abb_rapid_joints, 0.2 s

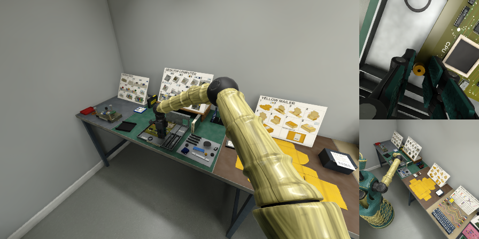R joints 105 7 40 66 -51 -57 -24, 912 -17 45, 0 0 -100, 90 -44 0, 24. Torso joints 722. Base. Head -10 35. Camera 137 -16 728, 81 -14 -57, -17 -98 0
MoveAbsJ [105.4,6.9,40.3,66.3,-50.9,-57.1,-23.8], vmax, fine, tool0;
g_MoveTo 23.5;
Set_torso [722.4];
Set_base [0.0,0.0,0.0];
Set_head [-10.0,35.1];

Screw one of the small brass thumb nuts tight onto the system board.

MoveAbsJ [103.8,8.7,44.5,66.6,-55.9,-59.0,-48.7], vmax, fine, tool0;
Set_base [-0.2,0.0,0.0];
Set_head [-9.9,35.0];
